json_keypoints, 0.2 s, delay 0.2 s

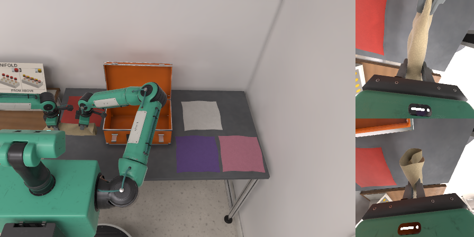R 553 41 170, -1 31 -95, -99 -10 -2, 9. L 541 163 163, -1 0 -100, -100 -8 1, 35. Base. Camera -331 -364 1329, 64 -8 -77, -3 -100 8
{"right": {"points": [554.7, 3.0, 283.5, 567.2, 42.2, 169.9, 538.8, 39.3, 169.4]}, "left": {"points": [542.5, 162.7, 283.5, 513.4, 160.4, 163.9, 568.2, 165.0, 163.1]}, "base": [0.0, 0.0, 0.000]}

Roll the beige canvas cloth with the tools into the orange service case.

{"right": {"points": [564.2, 0.4, 336.0, 574.1, 39.4, 222.3, 549.6, 36.8, 222.0]}, "left": {"points": [554.0, 160.7, 338.6, 530.3, 158.0, 218.8, 575.4, 162.3, 218.4]}, "base": [0.0, 0.1, 0.000]}
